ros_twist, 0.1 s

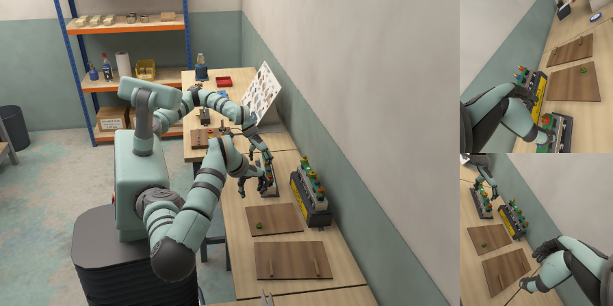R 348 -272 335, 0 0 -100, 98 17 0, 42, tips 13 12 105, 18 66 105, 3 67 105. L 506 86 171, 1 0 -100, -62 79 -1, 60, tips 13 -3 104, 18 -76 105, 3 -76 105. Base. Camera 76 -1029 1002, 22 80 -55, 96 -27 -1

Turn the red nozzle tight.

right_twist: {linear: {x: 0.000, y: 0.000, z: 0.000}, angular: {x: 0.00, y: 0.00, z: 0.00}}
right_gripper: {position: 0.042}
right_thumb: {thumb_x: 0.000, thumb_y: 0.000, thumb_z: 0.000}
right_index: {index_x: 0.000, index_y: 0.000, index_z: 0.000}
right_middle: {middle_x: 0.000, middle_y: 0.000, middle_z: 0.000}
left_twist: {linear: {x: 0.000, y: 0.000, z: 0.000}, angular: {x: 0.00, y: 0.00, z: 0.00}}
left_gripper: {position: 0.060}
left_thumb: {thumb_x: 0.000, thumb_y: 0.000, thumb_z: 0.000}
left_index: {index_x: 0.000, index_y: 0.000, index_z: 0.000}
left_middle: {middle_x: 0.000, middle_y: 0.000, middle_z: 0.000}
cmd_vel: {linear: {x: 0.000, y: 0.000}, angular: {z: 0.00}}
